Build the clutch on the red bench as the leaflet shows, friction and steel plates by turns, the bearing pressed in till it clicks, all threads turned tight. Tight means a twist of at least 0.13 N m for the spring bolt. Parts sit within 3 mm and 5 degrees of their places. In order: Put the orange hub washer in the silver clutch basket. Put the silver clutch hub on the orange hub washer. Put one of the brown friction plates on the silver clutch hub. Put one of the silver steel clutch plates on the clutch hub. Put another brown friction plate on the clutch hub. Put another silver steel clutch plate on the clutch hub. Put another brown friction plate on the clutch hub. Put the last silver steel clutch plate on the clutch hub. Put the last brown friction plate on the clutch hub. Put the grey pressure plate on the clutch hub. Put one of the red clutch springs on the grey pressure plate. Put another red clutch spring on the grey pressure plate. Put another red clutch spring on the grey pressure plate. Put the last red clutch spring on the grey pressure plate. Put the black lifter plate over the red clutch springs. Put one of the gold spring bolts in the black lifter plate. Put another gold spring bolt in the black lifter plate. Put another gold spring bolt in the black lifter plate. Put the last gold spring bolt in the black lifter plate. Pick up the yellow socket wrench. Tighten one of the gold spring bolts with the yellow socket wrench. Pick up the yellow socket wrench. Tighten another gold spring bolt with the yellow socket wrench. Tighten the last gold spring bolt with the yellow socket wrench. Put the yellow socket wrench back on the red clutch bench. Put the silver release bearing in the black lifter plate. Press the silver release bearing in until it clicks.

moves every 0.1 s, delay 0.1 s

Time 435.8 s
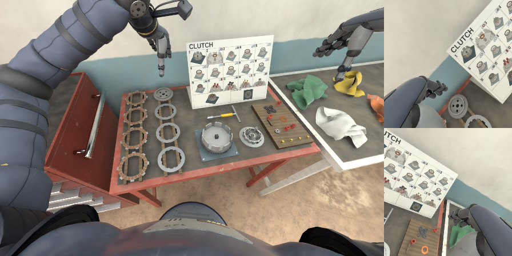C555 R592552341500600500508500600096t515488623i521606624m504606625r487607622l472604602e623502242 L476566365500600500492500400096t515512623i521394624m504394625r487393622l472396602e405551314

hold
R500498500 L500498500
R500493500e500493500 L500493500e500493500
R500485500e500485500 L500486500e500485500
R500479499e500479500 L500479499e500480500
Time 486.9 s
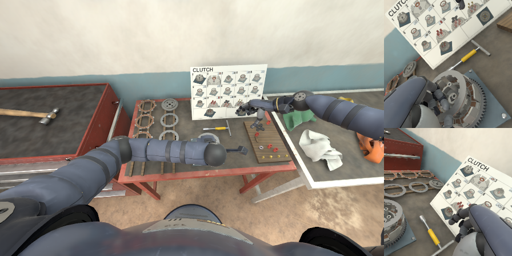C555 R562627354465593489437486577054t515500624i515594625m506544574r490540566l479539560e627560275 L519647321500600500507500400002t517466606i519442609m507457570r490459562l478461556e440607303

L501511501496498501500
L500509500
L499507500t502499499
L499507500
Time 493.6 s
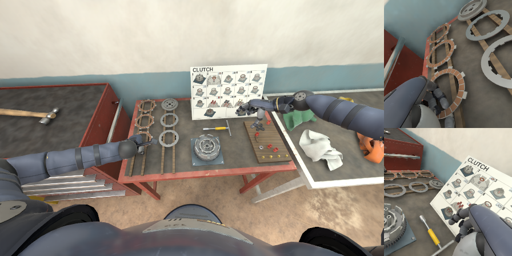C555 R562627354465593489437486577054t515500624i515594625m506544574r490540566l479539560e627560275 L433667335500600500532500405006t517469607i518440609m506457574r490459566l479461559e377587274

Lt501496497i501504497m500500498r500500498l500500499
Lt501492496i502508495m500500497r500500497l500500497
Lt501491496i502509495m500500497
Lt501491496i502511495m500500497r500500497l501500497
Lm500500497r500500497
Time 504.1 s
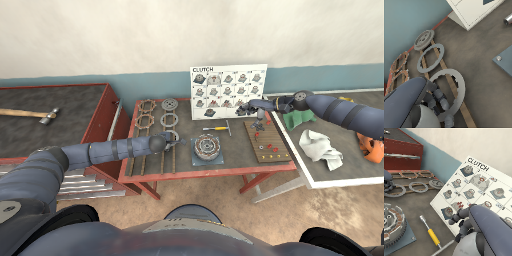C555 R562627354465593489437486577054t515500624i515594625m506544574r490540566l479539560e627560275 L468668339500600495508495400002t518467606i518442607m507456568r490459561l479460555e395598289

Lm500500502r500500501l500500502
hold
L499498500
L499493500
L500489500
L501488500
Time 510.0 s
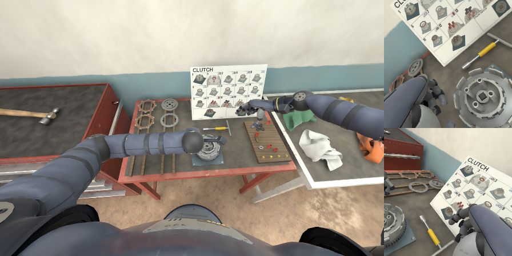C555 R562627354465593489437486577054t515500624i515594625m506544574r490540566l479539560e627560275 L497646332500600497502497400016t517475607i518432608m507456574r490460566l479461559e417601301

L451504524501506500500e449479488
L450504524501506500500e452479484
L449504524500506499500e456478482
L450504524500505499500e460477481
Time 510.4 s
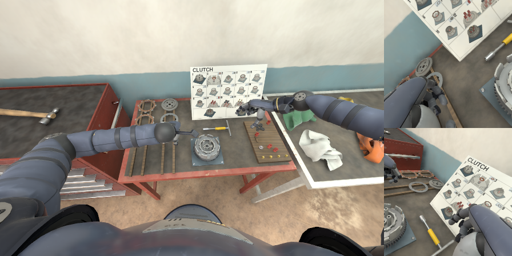C555 R562627354465593489437486577054t515500624i515594625m506544574r490540566l479539560e627560275 L476647342500600498493498400016t517475607i518432608m507456574r490460566l479461559e396591295

L450504524501505500500e465478481
L451503524501506500500e470478482
L450504524501506500500e474480482
L450506524501505500500e478482483
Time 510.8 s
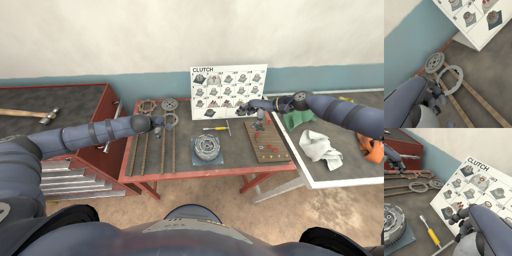C555 R562627354465593489437486577054t515500624i515594625m506544574r490540566l479539560e627560275 L455649353500600499484499401016t517475607i518432608m507456574r490460566l479461559e383582287

L452509523501504500500e484485487
L455511522501503499500
L459514520500502499500
L462517519500502500500
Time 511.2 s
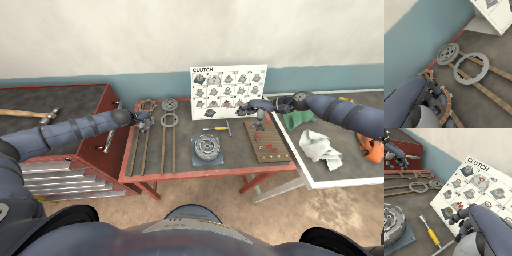C555 R562627354465593489437486577054t515500624i515594625m506544574r490540566l479539560e627560275 L435654362501600500479500402016t517475607i518432608m507456574r490460566l479461559e378577283

L467517516
L474515512
L484510507
L493504503
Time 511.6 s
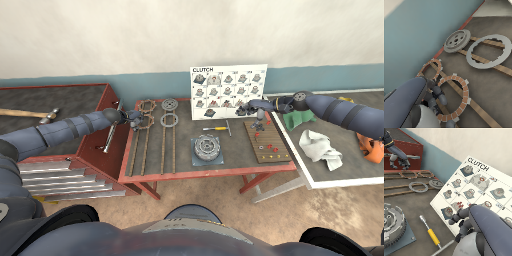C555 R562627354465593489437486577054t515500624i515594625m506544574r490540566l479539560e627560275 L424660367500600500478500402016t517475607i518432608m507456574r490460566l479461559e378578283

hold
hold
L501509500
L502518501
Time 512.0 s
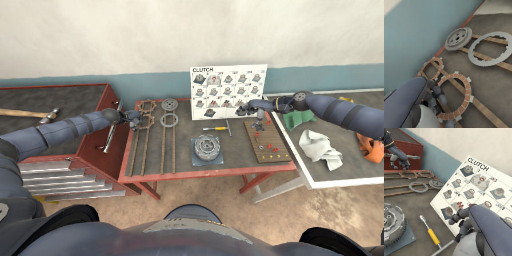C555 R562627354465593489437486577054t515500624i515594625m506544574r490540566l479539560e627560275 L424661368500600500478500402016t517475607i518432608m507456574r490460566l479461559e378578283

L502519501
L501514501
hold
L500502499
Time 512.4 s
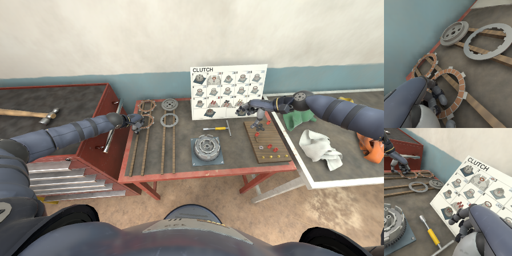C555 R562627354465593489437486577054t515500624i515594625m506544574r490540566l479539560e627560275 L424668368500600500478500402016t517475606i518432608m507456574r490460566l479461559e381582284

hold
L500500500
Lt500496500i500504500
Lt500495500i500505500
Li500505500
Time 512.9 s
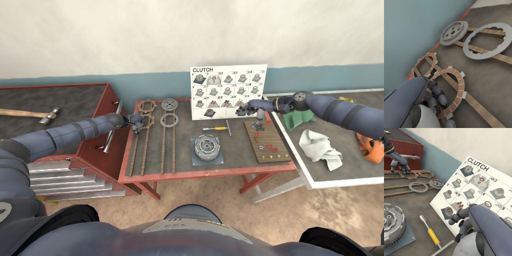C555 R562627354465593489437486577054t515500624i515594625m506544574r490540566l479539560e627560275 L424668368500600500478500402013t517473606i518434608m507456574r490460566l479461559e381582284

Li500505500
Li500505500
Lt500498500i500505500
Lt501497500i501505500
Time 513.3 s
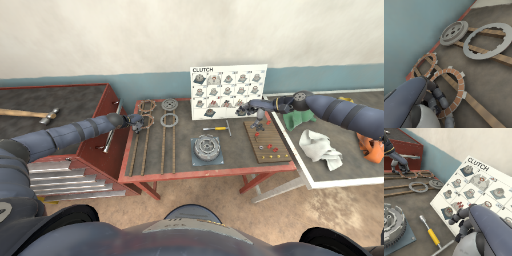C555 R562627354465593489437486577054t515500624i515594625m506544574r490540566l479539560e627560275 L424668368500600500478500402006t517469606i518440608m507456574r490460566l479461559e381582284

Lt500500499i500502499
Lt501496498i501505497m500500498r500500499l500500499
Lt500495497i501505496m500500497r500500497l500500497
Lt501493497i502507496m500500497
Li502508496m500500497r500500497l501500497
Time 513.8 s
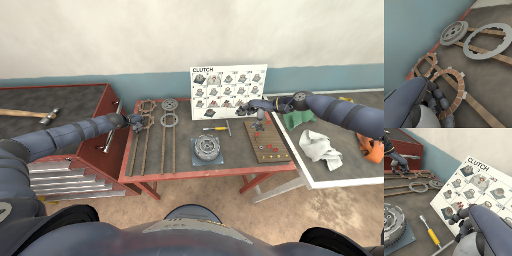C555 R562627354465593489437486577054t515500624i515594625m506544574r490540566l479539560e627560275 L424668368500600500478500402005t518469606i518440609m507456572r490460564l479461557e381582284

Lt500493497i501509496m500500497r500500497
Li501510495m500500497l501499498
Lt500492496m500500497r500500497l500499498
Li502511494m500500497l500499498
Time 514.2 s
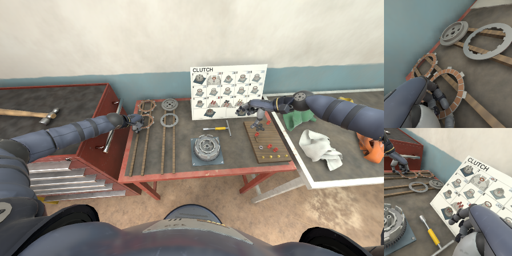C555 R562627354465593489437486577054t515500624i515594625m506544574r490540566l479539560e627560275 L424667368500600500478500402005t518468607i518440609m507456568r490460561l479460555e381582284

hold
L500500500t500491496m500500497r500499498l500499498
L500496500
L500492500
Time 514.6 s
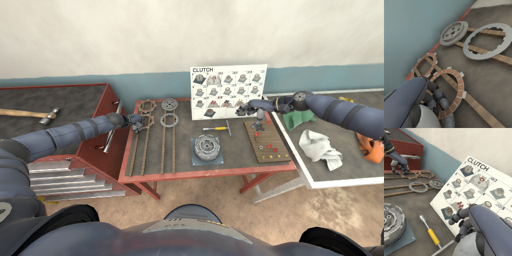C555 R562627354465593489437486577054t515500624i515594625m506544574r490540566l479539560e627560275 L424667368500600500478500402005t518468607i518440609m507456564r490459558l479459552e380581284

L500488500t501491495m500499499r499499499l500499499
L500488500
L500489500
L500489500r500499499
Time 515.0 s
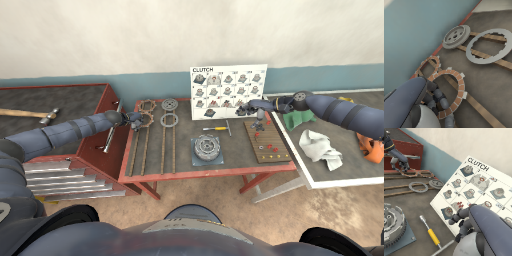C555 R562627354465593489437486577054t515500624i515594625m506544574r490540566l479539560e627560275 L424662368500600500478500402006t518468607i518440609m507455563r490458557l478458551e379579284

L502482499
L506474497e493487498
L513465493500499500500e493485498
L522461489e494487498
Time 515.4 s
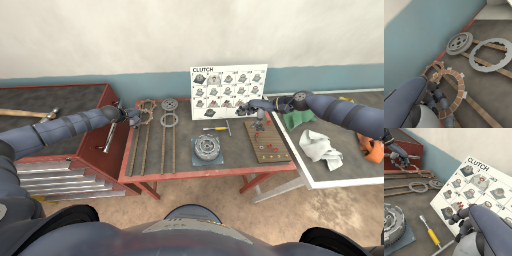C555 R562627354465593489437486577054t515500624i515594625m506544574r490540566l479539560e627560275 L427652366500600500479500402006t518468607i518440609m507455563r490458556l478458551e377574282

L532468484500498500500e499494501
L541480479500496500500
L546491477500495500500
L548498476500495500500
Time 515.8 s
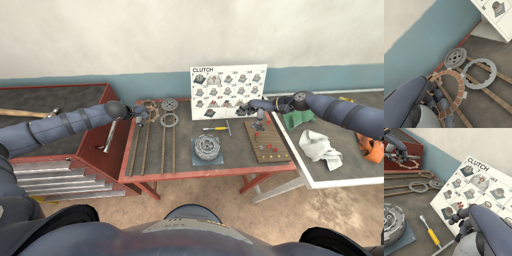C555 R562627354465593489437486577054t515500624i515594625m506544574r490540566l479539560e627560275 L443642358500600500484500401006t518468607i518440609m507455563r490458556l478458551e378575284

L548501476500496500500
L548501476500496500500e522518519
L548501475499495500500e526519521
L548500476499495500500e531521521
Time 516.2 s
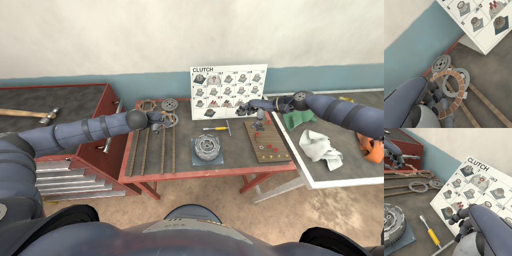C555 R562627354465593489437486577054t515500624i515594625m506544574r490540566l479539560e627560275 L464642348500600500491500400006t518468607i518440609m507455563r490458556l478458551e387583292

L548500476500496500500e535522519
L548500476500496500500e539522519
L547501475500495500500e543523518
L547501475500495500500e546522516
